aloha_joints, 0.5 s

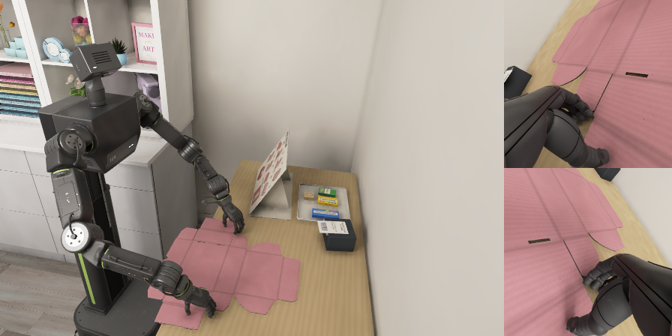R joints 34 37 -29 60 62 -55 -36, 590 -346 15, -6 -7 -100, 85 52 -9, 48, tips 13 8 105, 18 68 105, 3 70 105, -10 71 102, -23 72 92. L joints 37 22 -57 84 25 -62 30, 550 72 15, -7 6 -100, -93 35 9, 48, tips 13 -8 105, 18 -67 105, 3 -71 105, -10 -71 102, -23 -72 92. Torso joints 791. Base. Camera 944 -1017 979, -24 83 -50, 96 29 3
[0.641, 0.393, -0.991, 1.462, 0.431, -1.074, 0.517, 0.60, 0.013, -0.008, 0.105, 0.018, -0.067, 0.105, 0.003, -0.071, 0.105, -0.010, -0.071, 0.102, -0.023, -0.072, 0.092, 0.593, 0.643, -0.500, 1.048, 1.080, -0.966, -0.634, 0.60, 0.013, 0.008, 0.105, 0.018, 0.068, 0.105, 0.003, 0.070, 0.105, -0.010, 0.071, 0.102, -0.023, 0.072, 0.092, 0.791, 0.000, 0.000, 0.000]

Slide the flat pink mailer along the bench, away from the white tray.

[0.639, 0.393, -0.993, 1.463, 0.428, -1.077, 0.519, 0.63, 0.012, -0.008, 0.105, 0.017, -0.072, 0.105, 0.003, -0.072, 0.105, -0.010, -0.071, 0.102, -0.023, -0.073, 0.092, 0.589, 0.646, -0.500, 1.054, 1.076, -0.966, -0.629, 0.62, 0.013, 0.008, 0.105, 0.018, 0.072, 0.105, 0.003, 0.071, 0.105, -0.010, 0.071, 0.102, -0.023, 0.073, 0.092, 0.791, 0.000, 0.000, 0.000]
